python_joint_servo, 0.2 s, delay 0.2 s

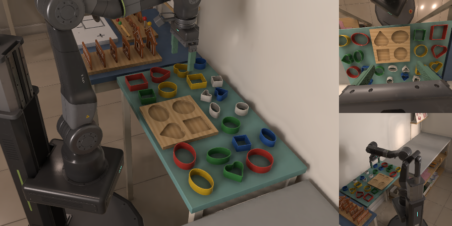R joints -46 7 77 0 96 11, 359 218 256, 0 0 -100, -57 82 0, 110. Torso joints 320. Base. Camera 480 -819 877, -11 76 -64, 98 18 4
arm.servo_j([-0.805, 0.117, 1.352, -0.001, 1.673, 0.193])
arm.gripper.move(0.110)
torso.move(0.320)
base.move(0.000, 0.000, 0.000)

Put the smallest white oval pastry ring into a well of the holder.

arm.servo_j([-0.788, 0.158, 1.371, -0.002, 1.614, 0.201])
arm.gripper.move(0.073)
